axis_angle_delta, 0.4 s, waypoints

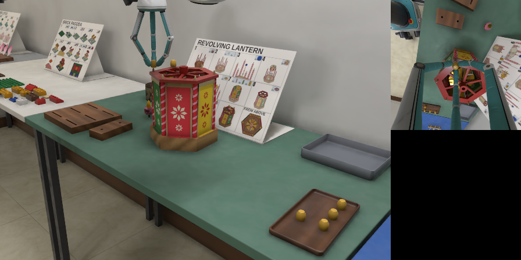R 508 -282 239, 0 0 -100, 84 -54 0, 16, tips 0 -16 199, 12 7 199, -11 7 199. Base. Camera -459 -789 448, 87 34 -36, 37 -93 1

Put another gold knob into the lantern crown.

position: 0.0 0.0 -1.3; rotation: -0.13 0.17 -0.98 0.6; gripper: 0.1; thumb: 0.0 0.2 0.0; index: -0.5 -0.3 -0.1; middle: 0.5 -0.2 -0.2
base: 0.0 -0.1 0.0
